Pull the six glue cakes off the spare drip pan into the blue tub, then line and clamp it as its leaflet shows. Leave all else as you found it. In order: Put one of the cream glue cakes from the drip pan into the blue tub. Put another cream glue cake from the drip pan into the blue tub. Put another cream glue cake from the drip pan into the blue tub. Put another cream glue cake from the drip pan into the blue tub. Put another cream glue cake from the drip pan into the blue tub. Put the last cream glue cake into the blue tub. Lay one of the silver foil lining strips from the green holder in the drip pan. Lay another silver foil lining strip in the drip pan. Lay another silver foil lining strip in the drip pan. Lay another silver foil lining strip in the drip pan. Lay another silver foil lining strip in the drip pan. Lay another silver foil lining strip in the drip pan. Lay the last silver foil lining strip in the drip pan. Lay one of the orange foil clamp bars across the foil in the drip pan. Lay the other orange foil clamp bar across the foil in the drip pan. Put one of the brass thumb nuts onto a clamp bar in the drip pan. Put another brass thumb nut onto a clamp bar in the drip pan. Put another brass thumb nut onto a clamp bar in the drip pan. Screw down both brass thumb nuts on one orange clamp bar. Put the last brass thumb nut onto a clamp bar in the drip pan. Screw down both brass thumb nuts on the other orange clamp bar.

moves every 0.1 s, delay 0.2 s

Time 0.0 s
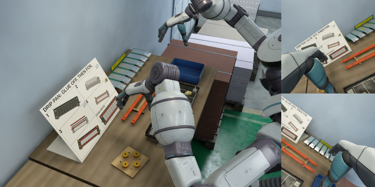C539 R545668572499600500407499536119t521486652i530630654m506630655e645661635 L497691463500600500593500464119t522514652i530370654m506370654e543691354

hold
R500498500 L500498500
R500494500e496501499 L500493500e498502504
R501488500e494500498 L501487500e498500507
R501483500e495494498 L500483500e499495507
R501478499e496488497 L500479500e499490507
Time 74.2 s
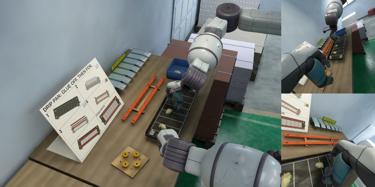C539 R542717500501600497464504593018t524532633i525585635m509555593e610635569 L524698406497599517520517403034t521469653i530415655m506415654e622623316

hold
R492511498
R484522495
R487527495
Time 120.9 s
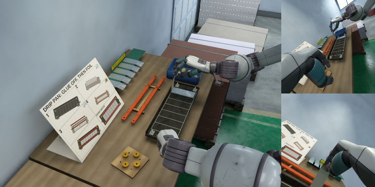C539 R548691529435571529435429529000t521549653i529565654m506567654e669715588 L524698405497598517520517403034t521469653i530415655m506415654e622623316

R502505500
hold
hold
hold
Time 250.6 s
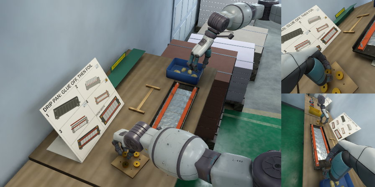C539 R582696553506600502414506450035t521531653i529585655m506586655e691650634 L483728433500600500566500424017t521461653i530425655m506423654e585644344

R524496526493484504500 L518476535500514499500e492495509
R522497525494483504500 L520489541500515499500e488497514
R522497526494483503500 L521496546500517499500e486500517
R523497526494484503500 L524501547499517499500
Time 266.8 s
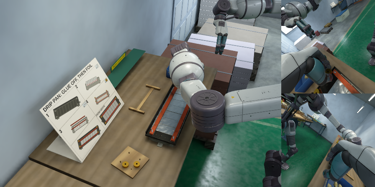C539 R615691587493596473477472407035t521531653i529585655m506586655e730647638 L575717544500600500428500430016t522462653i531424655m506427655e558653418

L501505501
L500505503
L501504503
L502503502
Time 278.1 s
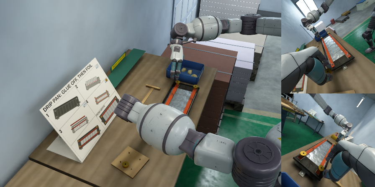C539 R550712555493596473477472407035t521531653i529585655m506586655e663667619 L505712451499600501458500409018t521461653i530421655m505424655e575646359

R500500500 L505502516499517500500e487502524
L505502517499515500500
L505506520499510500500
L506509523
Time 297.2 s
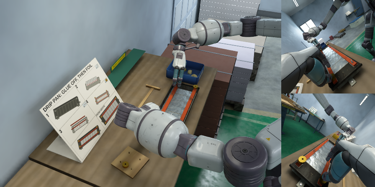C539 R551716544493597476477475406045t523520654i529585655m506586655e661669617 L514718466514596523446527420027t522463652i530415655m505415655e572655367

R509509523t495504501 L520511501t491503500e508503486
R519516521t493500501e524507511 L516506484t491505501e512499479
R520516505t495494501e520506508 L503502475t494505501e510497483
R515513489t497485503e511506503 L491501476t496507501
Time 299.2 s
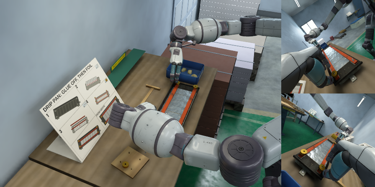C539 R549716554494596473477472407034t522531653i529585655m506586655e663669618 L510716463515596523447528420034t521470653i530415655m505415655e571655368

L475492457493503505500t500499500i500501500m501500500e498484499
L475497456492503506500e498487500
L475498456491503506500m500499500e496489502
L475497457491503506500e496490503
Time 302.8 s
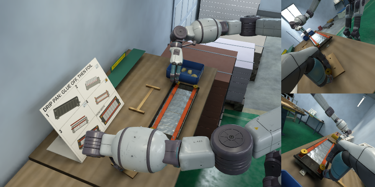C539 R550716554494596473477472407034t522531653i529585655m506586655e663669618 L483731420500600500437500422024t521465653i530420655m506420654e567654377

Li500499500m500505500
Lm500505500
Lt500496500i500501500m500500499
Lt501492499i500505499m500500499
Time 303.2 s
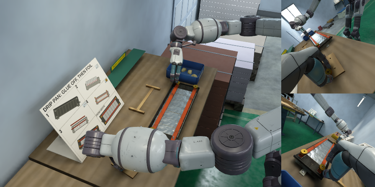C539 R550716554494596473477472407034t522531653i529585655m506586655e663669618 L483731420500600500437500422022t521465653i530420655m506426655e567654377

Lt501491498i500506498m500500499
Lt501492498m500503499
Lt500491498i500507498
Lt501490497i500508498m501504499
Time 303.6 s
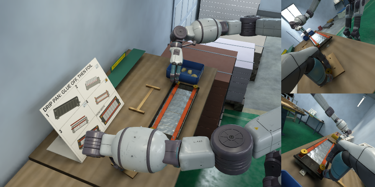C539 R550716554494596473477472407034t522531653i529585655m506586655e663669618 L483731419500600500437500422019t522462653i530421654m506426654e567654377

Lt501489497
R502498500 L500498500t501488497i499509498m500504499
R509490497 L502486501t501487497
R518482493 L506472504e504485485
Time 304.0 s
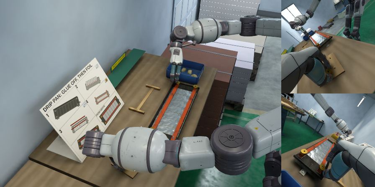C539 R550716554494596473477472407034t522531653i529585655m506586655e663669618 L483731419500600500437500422017t521462653i531421654m506427654e567654377

R531487488 L514461509e507480477
R542498484 L523459515500501500500i500510497m501504498
R546504482 L532470522500502500500t501486496i500511497
R541503484e531499513 L537484527501503499500t502484495i500512496m501505498
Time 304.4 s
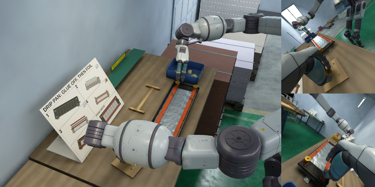C539 R559711550494596474477473407035t522531653i529585655m506586655e669667622 L487719422500600500437499422017t521462653i530421655m505427654e569648370

R525503490 L541496530501504499500
R508501496 L543500532501504499500e509497484
L543502533501504499500
L544502533501504499500
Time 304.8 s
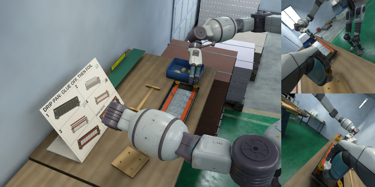C539 R574712545493596474477473407035t522531653i529585655m506586655e681667627 L504712434499600499434499425017t521462653i530422654m506427654e574645360

L545502533501504499500
L543502531501503499500e503502496
L536507526501502499500e502501498
L528511520
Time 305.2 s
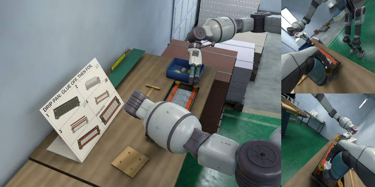C539 R573712544494596473477472407035t522531653i529585655m506586655e681667627 L523713448499600499429499429017t521462653i530422654m506427654e578645355

L516509512
hold
hold
hold
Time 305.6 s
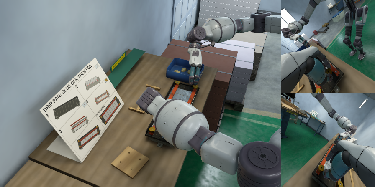C539 R574713544494596473477472407035t522531653i529585655m506586655e681667627 L533716455499600500429499430017t521462653i530422654m506427654e578646354

hold
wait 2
R499499500
hold
R500499499
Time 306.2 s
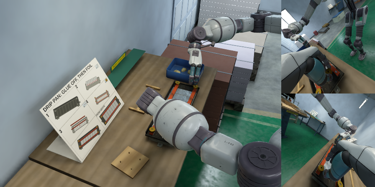C539 R573712545494596473477472407035t522531653i529585655m506586655e681667627 L533716455500600500429500430017t521462653i530422654m506427654e578646354

hold
hold
L507502492
L513505485
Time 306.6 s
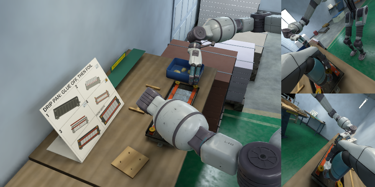C539 R573712544494596473477472407035t522531653i529585655m506586655e681667627 L533716455500600500429500430017t521462653i530422654m506427654e578646354

L510506488
L504505495
L501505501
L500505503
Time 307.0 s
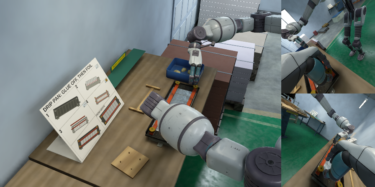C539 R573712544494596473477472407035t522531653i529585655m506586655e681667627 L536718451499600500429500430017t521462653i530422654m506427654e582646349

L500504503
L501502502
L502501502
L502502501
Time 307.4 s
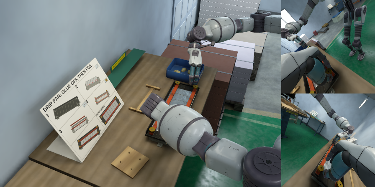C539 R573712544494596473477472407035t522531653i529585655m506586655e681667627 L537720452500600500429500430017t521462653i530422654m506427654e581647350

L500503500
L499503499t503483495m500504498
L499502499
hold
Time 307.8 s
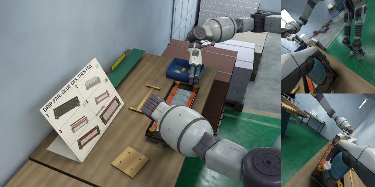C539 R573712544494596473477472407035t522531653i529585655m506586655e681667627 L537721452500600500429500430017t521462653i530422654m506428654e581647350

R500500500
hold
hold
L500502500
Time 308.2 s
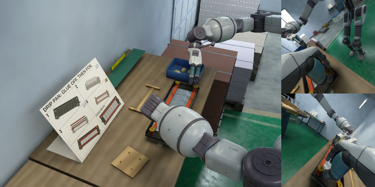C539 R573712544494596473477472407035t522531653i529585655m506586655e681667627 L537721452500600500429500430017t522462653i530422654m506428654e581648350

L500504500
hold
hold
R500503500 L500500499t502487496i499509497m500502499
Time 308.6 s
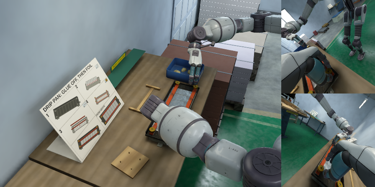C539 R573712544494596473477472407035t522531653i529585655m506586655e681667627 L537722452500600500429500430017t522462653i530422654m506428654e581648350

R501507499 L500498499500500499500t501496499i500503499m500501500
R501508499 L500495497503497497500t500501500i501500500m500500499
R501507499 L500493495507493494500i501500500m500500499
L498490495509491492500t500501500i500499500m500499500
R501501499 L495490498510491492500e506499492
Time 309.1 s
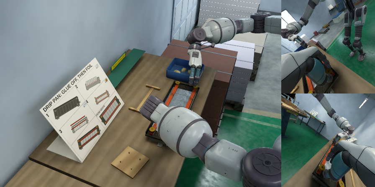C539 R574715544494596473477472407035t522531653i529585655m506586655e681668627 L537722452502600502430503429019t522463653i531421655m506427654e582648350

L492491502510490492500t500503500i499496500m500496500
L491493505510491493500t500506500i499493500m500490500
L493496504507495496500t500505500i499495500m500490500
L497500501502498498500m500493501
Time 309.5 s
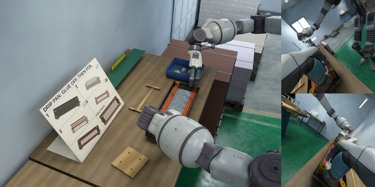C539 R574716544494596473477472407035t522531653i529585655m506586655e682669627 L535717451512598517442521421021t522464653i531420655m506425654e585648346

hold
hold
L500501500
hold
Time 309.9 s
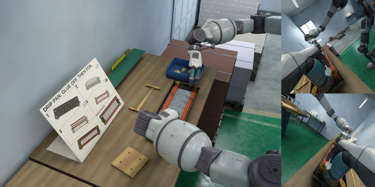C539 R574716544494596473477472407035t522531653i529585655m506586655e682669627 L534716453516596523447527420034t522469653i530415655m506415654e585650346

hold
hold
R509506498 L506496512
R516511496 L512495523
R515509490 L519504525
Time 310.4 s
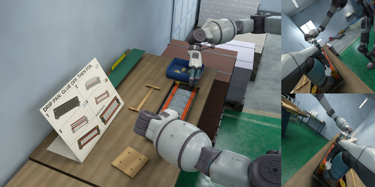C539 R574716544494596473477472407035t522531653i529585655m506586655e682669627 L533716453515596523447527420034t522469653i530415655m506415655e585650346

R509503484 L522514518
R503501480e495500499 L520513500e508499491
R498500479e491500497 L515507483501500500500e513494483
R492500481t499504499e487502494 L503501474
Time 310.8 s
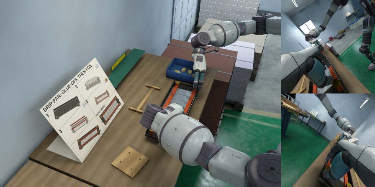C539 R579719540493596473477472407035t522530654i529585655m506586655e685671627 L541718462515596522446527420033t522468653i530415655m506415655e584651347

R486500485t496506499e484503493 L491501474t501505501
R481500494t494506499 L479501485t500509502
R479499503t493504499 L473500498t497509502
R485492516t493500500 L480493513t494510502
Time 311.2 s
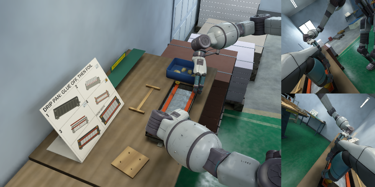C539 R578719532494596473477472407035t526530653i529585655m506586655e680671626 L544719454515596523446527420028t524463652i530415655m506415655e589649342

R494487526t495497500 L492487524t493506501
R510497528t498495501 L509496525t494501500
R522512521t501496501e524499509 L521510518t498497499
R521513503t502498501 L522512499t501495499
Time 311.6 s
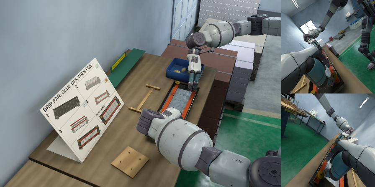C539 R571715537494596473477472407031t519535653i529585655m506586655e678670625 L536717457516596523447528420039t521475654i530415655m506415655e584650347

R512504486t503499500 L516506482t505496500
R504500477 L503502473t506499500e512493485
R499500477 L490502474t505504501e507494491
R491501482t500505499 L480502485t503509502e498499502
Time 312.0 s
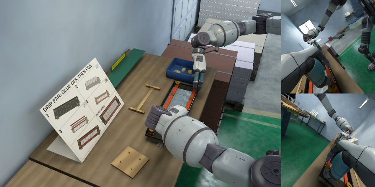C539 R579719540493596473477472407035t520530654i529585655m506586655e685670628 L545719460515596522446527420030t518465652i530415655m506415655e587651344

R484501487t498506499 L475502497t500513503e490502511
R480500495 L480494512t495513502
R480499504t494502500 L490489522t491510501
R486491516 L506499524t491504500
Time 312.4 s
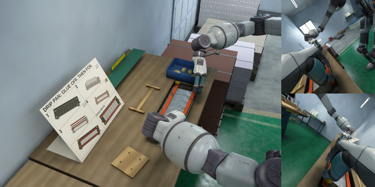C539 R577719532494596473477473407034t526531653i529585655m506586655e680671625 L539719453515596523447527420030t530466653i530415655m506415655e587650344

R496486526t494496501 L519511519t497498500
R510497527t496492501e517493509 L523510502t500492499
R520512521t499495500 L519507483t505493500
R519513503t502494501 L506503473t507498500
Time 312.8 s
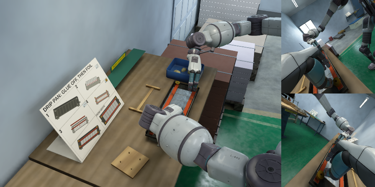C539 R572715537494596473477472407030t520535653i529585655m506586655e678670625 L540718462515596522446527420040t516476653i530415655m506415655e584651347

R514510487t504488503 L491502474t506503501
R504504479t503493502 L479502485t504507501
R497501478t503500500 L474501497t500511502e490500511
R491502482 L480494511t495511502
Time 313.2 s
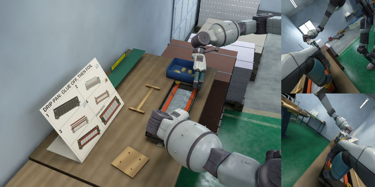C539 R580719540493596473477472407037t520529653i529585655m506586655e685670628 L544719454515596523446527420025t523460651i530415655m506415655e589650342

R485501488t498505499 L491488522t491509502
R481500496t496505499 L508499524t492504501
R481498504t492503499e486498495 L519511518t496498500
R487491515t490498500e495493501 L522513501t500491499
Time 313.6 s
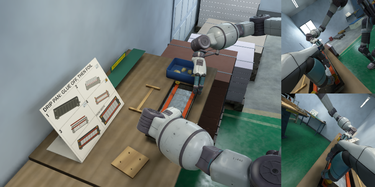C539 R577719532494596473477473407037t528528654i529585655m506586655e680672625 L537716457516596523447527420038t524474654i530415655m506415655e584650347

R495486525t491494501e505491506 L518509484t506492499
R509497527t494492501e518496508 L506504475t510498500
R520512521t498493501e525501508 L493501474t509505501
R519513504t502498501 L481501484t506509502
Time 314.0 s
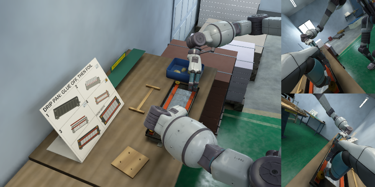C539 R572716537494596473477472407029t520536652i529585655m506586655e678670625 L544720460515596522446527420029t514464652i530415655m506415655e586651345

R511505487t504500501 L475502496t503513503
R502501480t503501500 L479495509t497516504
R497502479 L488489519t492519504e489497512
R490501483t499504499 L504498524t486509501e493499508
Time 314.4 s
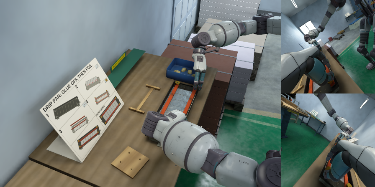C539 R580719540493596473477472407037t520528654i529585655m506586655e685670627 L540719453516596523446528420023t534458650i530415655m506415655e587651344

R485500488t497505499 L519511519t491502500e499503502
R482499495t494505499 L522514500t494496499
R480498503t492503499 L518515484t497490499
R485492515t492499500 L505514477t506487499
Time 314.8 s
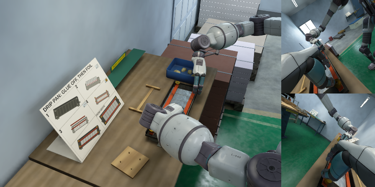C539 R577719532494596473477473407035t527531653i529585655m506586655e680671625 L540716461515597522446526420045t522480654i530415655m506415655e584650347

R492485524t493496500 L496511478t514489501
R497487519t495493501e504490505 L497508485t515496502
Rt500495501 Lt515502502
Rt503497501 Lt516506503
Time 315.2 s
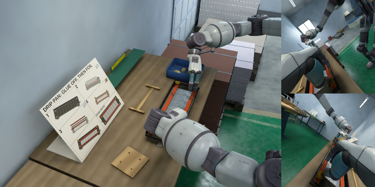C539 R572716537494596473477472407030t519535652i529585655m506586655e678671625 L542718454513597522445526420028t511463651i530415655m506415655e588649342

Lt518507503
Rt502500500 Lt520509503
Lt522511503
R501499499 L504505494t524513503
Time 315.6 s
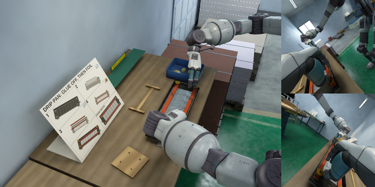C539 R572714539494596473477472407035t520530653i529585655m506586655e678669625 L541719454514596523445527421025t512460651i530415655m506415655e588649342

R501499498 Lt525514503
Lt526515503
Lt527516502
Lt528517502
